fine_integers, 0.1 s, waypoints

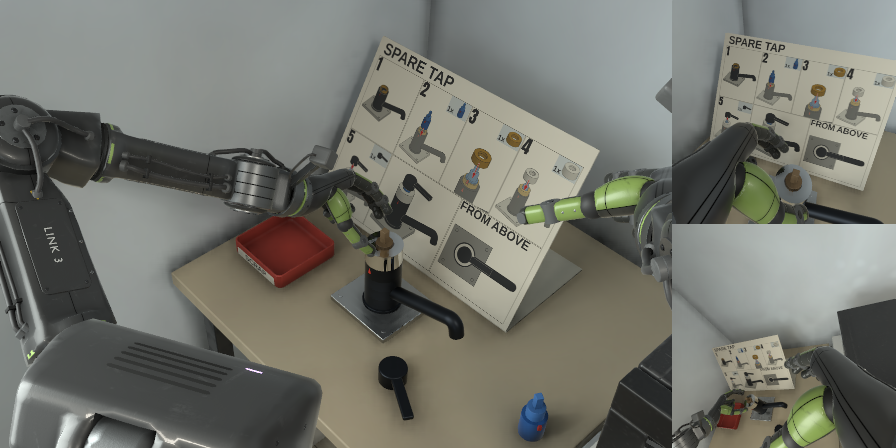R 457 65 492, -17 82 -55, 97 5 -22, 96, tips 15 -12 123, 21 106 124, 4 106 125, -13 107 122, -28 104 102. L 495 424 158, 45 -49 -75, -73 -68 1, 67, tips 15 -6 125, 24 -88 125, 7 -88 125, -10 -41 66, -21 -40 59. Base. Camera -17 -296 983, 39 62 -68, 84 -54 -1
45728,6531,49150,-16185,-15166,-6282,9600,1494,-1203,12306,2111,10564,12424,394,10633,12532,-1255,10668,12163,-2815,10436,10223,49527,42388,15829,24744,-10746,9279,6701,1548,-592,12466,2362,-8798,12520,651,-8787,12544,-992,-4060,6585,-2109,-3959,5904,0,0,0

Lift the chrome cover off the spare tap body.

45672,6502,49180,-16161,-15174,-6304,9600,1492,-1200,12307,2112,10562,12425,393,10631,12533,-1256,10666,12164,-2816,10434,10224,50151,41731,13876,24766,-10738,9358,6679,1558,-569,12419,2398,-8913,12535,659,-8833,12541,-995,-4053,6556,-2082,-3962,5914,-6,71,5
